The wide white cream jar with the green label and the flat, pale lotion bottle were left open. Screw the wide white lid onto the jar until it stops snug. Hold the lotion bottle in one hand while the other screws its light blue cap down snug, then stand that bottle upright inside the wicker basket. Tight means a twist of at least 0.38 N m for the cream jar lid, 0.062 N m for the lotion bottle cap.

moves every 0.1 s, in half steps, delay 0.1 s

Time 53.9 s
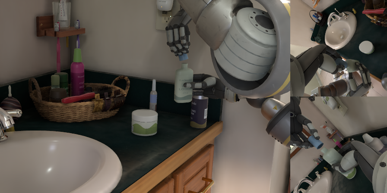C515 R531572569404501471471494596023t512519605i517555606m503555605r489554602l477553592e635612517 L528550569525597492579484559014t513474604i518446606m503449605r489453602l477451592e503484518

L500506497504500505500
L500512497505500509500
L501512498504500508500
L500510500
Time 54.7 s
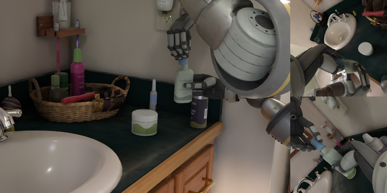C515 R531572569404502471471494596023t512519605i517555606m503555605r489555602l477553592e635612517 L528552568520598495580487559014t513474604i518446606m503449605r489453602l477451592e504484518

L510502497505500514500
L510502497509500525500
L510502497510500530500
L507504498510500530500
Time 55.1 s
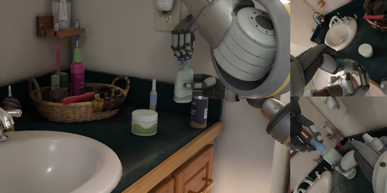C515 R531572569404501471471494596023t512519605i517555606m503555605r489555602l477553592e635612517 L530553568512599498581491558014t513474604i518446606m503449605r489453602l477451592e508481519

L500504500505500519500
hold
L497502500
hold
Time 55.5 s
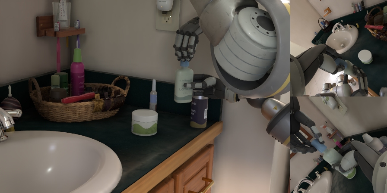C515 R531572569404501471471494596023t512519605i517555606m503555605r489555602l477553592e635612517 L530553568495600503581503558014t513474604i518446606m503449605r489453602l477451592e513479521

hold
hold
L500504500
L500510500
hold
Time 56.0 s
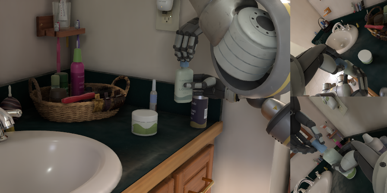C515 R531572569404502471471494596023t512519605i517555606m503555605r489555602l477553592e635612517 L530554568495600503581502558014t513474604i518446606m503449605r489453602l477451592e512480521

L500504500500504500500
L500502500502524501500t502482494i499513495m500506497
R500498500500498500500 L500502500502546501500t502480493i499514495m500507497e493484482
R500498500500496500500 L498502499502570501500t502478491i499515494
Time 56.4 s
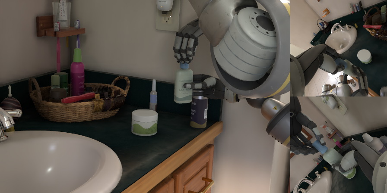C515 R531572569404502471471494596023t512519605i517555606m503555605r489555602l477553592e635612517 L530555568495600503585503553014t513474604i518446606m503449605r489453602l477451592e512480521

R500498500500496500500 L498502499502588501500t502481493i499513495m501506497e454504467
R500496500502496501500t502526491i500485495l500499500 L500500497502594501500t503479492i499514495
R500498500502496501500 L500502497502594501500t503478491i500515494m501507497
R502500501500496500500 L500504500502596501500
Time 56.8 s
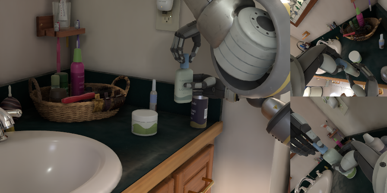C515 R531572569405502469469494595023t512519605i517555606m503555605r489555602l477553592e636611520 L530555567497600507600503496014t512474604i517446605m503449605r489453602l477451592e504478513

R500500503500496500500 L499504502502596501500
R498498499500496500500 L497502500502596501500e433520430
R498498499500496500500 L498500499502594501500
R500498500500496500500 L498500499502594501500e438534424
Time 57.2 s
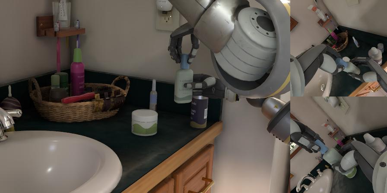C515 R531572569406502466466494594023t512519605i517555606m503555605r489555602l476553592e637611523 L530555567502600508574504432013t512474604i519446605m504449605r489453602l477451592e491481500

R499498502500496500500 L497502500502594501500
R500498500500496500500 L497502500502590501500
L499502502502582501500e469532456
R500500500500498500500 L499502502502576501500
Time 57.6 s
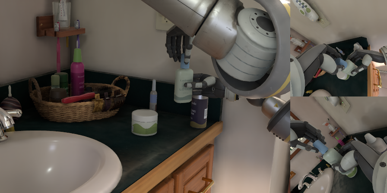C515 R531572569407502463463494593023t512519605i517555606m503555605r489555602l476553592e639611526 L530555567505600506514505401013t512474604i519446605m504449605r489453602l477451592e479489486

R500498500500496500500 L499500502502570501500
L499502502502568501500e472558494
R499500502500498500500 L500502503502570501500e467590507
R500500500500496500500 L497504500502574501500
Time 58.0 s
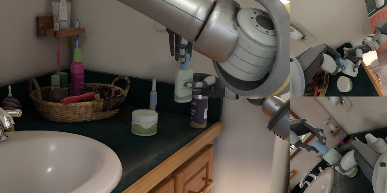C515 R531572569408502461461494592023t513519605i518555606m503555605r489555602l476553592e639611528 L530555568507600504462506408013t512474604i519446605m504449605r489453602l477451592e474497481

R500498500500496500500 L497502500502578501500
R502498501500496500500 L502500501500586503500
R500500500500496500500 L502502501500594503500t504479492
R499500502500496500500 L502504501502596501500
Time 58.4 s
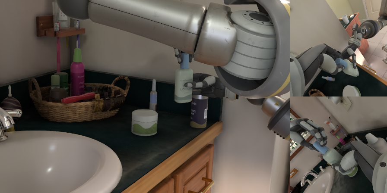C515 R531572569409502459459494591023t513519605i518555606m503555605r489555602l476553592e640610530 L530555568508600500424506436013t512474604i519446605m504449605r489453602l477451592e471512487

R499500502500496500500 L502502501502596501500e528522575
R502498501500496500500 L503500500503596502500
R502498501500496500500 L503502500503596502500e543506579
R500500500500496500500 L502504501500596503500
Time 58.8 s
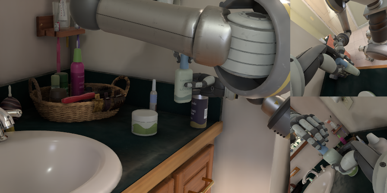C515 R531572569410502456456494590023t512519605i518555606m503555605r489555602l477553592e642609533 L530555568505600497401506509013t513474604i519446605m504449605r489453602l477451592e476518503

R499498502500496500500 L500502500500596503500e550498572
R500498500500496500500 L501502498500596503500
R500498500499496502500 L501500498502590501500e548478552
L500502500502576501500t499478492m500505498e543456536
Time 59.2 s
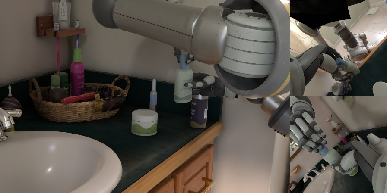C515 R531572569411502454454494588023t512519605i518555606m503555605r489555602l477553592e643609535 L530555568501600495431504572013t516474604i519446605m503450604r489453602l477451592e487519518

R502498501500498500500 L500500500500556503500e534450521
L501500498500530503500
R500500500 L498502499t495480492i498517494
hold
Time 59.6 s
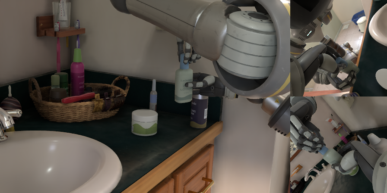C515 R531572569412502452452494588023t512519605i518555606m503555605r489554602l477553592e643608537 L531555568498600495466504594012t519473604i519445605m503451604r489453602l477451592e493511524

Lt493480492
hold
Lt492480492
Rt500518495i500490497m500496499r500499500
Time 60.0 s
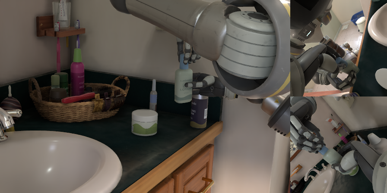C515 R531572569412502453453494588023t512519605i518555606m503555605r489554602l477553592e643609536 L530555568498600496466504594012t519473604i518445605m502451604r489453602l477451592e493511523

Rt500504500i500498500m500499500 Lt491480492
Rt500499500i500501500m500501500r500501500l500501500
hold
R500500500t500501499i500501500m500501500r500502500l500502500 Lt493481492m502507497
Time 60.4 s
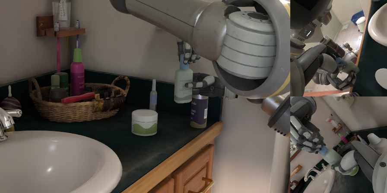C515 R531572569412502453453494588026t512517605i518555606m503555605r489554602l477553592e643609536 L530555568498600496466504594013t515473604i518445605m502449605r489453602l477451592e493511523

Rt500500499i500501500m500501500r500502500l500502500
Rt500498500i500504500m500504500r500504500l500504500 Lt498481493
Rt500496499i500509499m500508499r500507500l500510500
Rt501493499i500513499m500510499r500510500l500512500 Lt501480493i499515495
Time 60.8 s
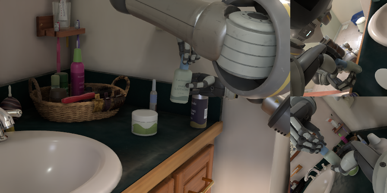C515 R531572569412502452452494588030t512515605i517558606m503558606r489557602l477556592e643608537 L530555568498600496466504594014t509474604i518447605m503448605r489453602l477451592e493511523

Rt501491499i500515499m500510500r500511500l500514500 Lt504479492i499513495
Rt500495500i500508500 Lt507483495i499509497m500508497
Rt500499500i500501500 Lt509485496i498507497m500507497
Rt500502501 L497498498t509485496e500490497
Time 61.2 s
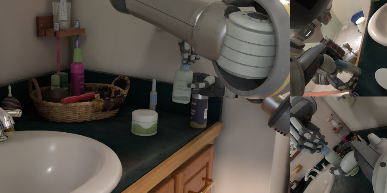C515 R531572569412502452452494588052t513507604i517573605m503569605r489569602l477571592e643608537 L530556568498600496466504594013t505474604i519449605m504448605r489453602l477451592e493511523

Ri500497500 L483494492e494478485
L465488486t504484495i499510496e485472473
L444482484501492498500e476480466
L435484490500476500500e468492463
